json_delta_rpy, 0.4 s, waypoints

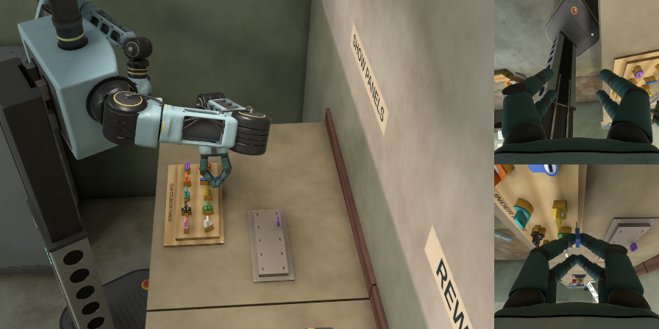R 318 -159 105, -22 -42 -88, 88 -47 1, 0, tips 19 -6 130, 19 9 131, -19 5 130, -19 -4 131. L 230 189 134, -30 -31 -90, 72 -70 0, 64, tips 18 40 131, 19 -40 131, -19 -40 131, -19 40 131. Base. Camera -209 -1192 1255, 38 62 -68, 85 -53 -1

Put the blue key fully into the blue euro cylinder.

{"right": {"position": {"x": 3.8, "y": 69.7, "z": -4.6}, "rotation": {"roll": 0.6, "pitch": -0.1, "yaw": -0.1}, "thumb": {"thumb_x": -0.1, "thumb_y": 28.8, "thumb_z": -20.3}, "index": {"index_x": 0.0, "index_y": -41.8, "index_z": -33.8}, "middle": {"middle_x": 0.0, "middle_y": -37.5, "middle_z": -33.5}, "ring": {"ring_x": 0.0, "ring_y": 39.5, "ring_z": -36.0}}, "left": {"position": {"x": -0.1, "y": 0.7, "z": -0.2}, "thumb": {"thumb_x": 0.0, "thumb_y": 0.2, "thumb_z": 0.0}, "index": {"index_x": 0.0, "index_y": 0.3, "index_z": 0.2}, "middle": {"middle_x": 0.0, "middle_y": 0.2, "middle_z": 0.1}, "ring": {"ring_x": 0.0, "ring_y": 0.4, "ring_z": 0.0}}}
